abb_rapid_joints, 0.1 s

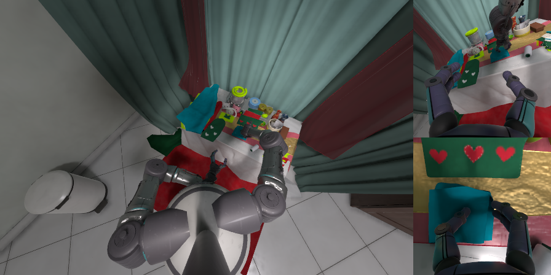R joints 77 43 49 57 66 33 -8, 426 -390 23, 36 -34 -86, -60 -80 6, 29, tips 0 -22 97, 8 17 97, -8 19 98. L joints 64 -3 61 109 -26 81 -16, 263 -146 166, 76 -62 -19, -62 -62 -47, 57, tips 0 34 96, 8 -34 96, -8 -34 97. Torso joints 20. Camera 43 -16 822, 46 -12 -88, -25 -97 0
T_ROB_R: MoveAbsJ [77.1,42.5,49.2,57.4,66.1,33.2,-7.8], vmax, fine, tool0;
T_ROB_R: g_MoveTo 28.6;
T_ROB_R: Set_thumb [0.0,-21.9,96.6];
T_ROB_R: Set_index [7.6,17.3,96.9];
T_ROB_R: Set_middle [-7.6,18.7,97.6];
T_ROB_L: MoveAbsJ [63.7,-2.9,61.5,108.7,-25.6,81.4,-15.8], vmax, fine, tool0;
T_ROB_L: g_MoveTo 56.7;
T_ROB_L: Set_thumb [0.0,34.2,95.6];
T_ROB_L: Set_index [7.6,-33.9,96.3];
T_ROB_L: Set_middle [-7.6,-33.6,96.5];
Set_torso [19.6];

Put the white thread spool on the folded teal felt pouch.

T_ROB_R: MoveAbsJ [81.3,47.8,47.9,64.8,62.6,34.6,-5.9], vmax, fine, tool0;
T_ROB_R: g_MoveTo 48.3;
T_ROB_R: Set_thumb [0.0,-30.3,95.4];
T_ROB_R: Set_index [7.6,29.3,96.9];
T_ROB_R: Set_middle [-7.6,30.6,96.6];
T_ROB_L: g_MoveTo 56.3;
T_ROB_L: Set_thumb [0.0,34.1,95.6];
T_ROB_L: Set_index [7.6,-34.4,96.2];
T_ROB_L: Set_middle [-7.6,-33.4,96.5];
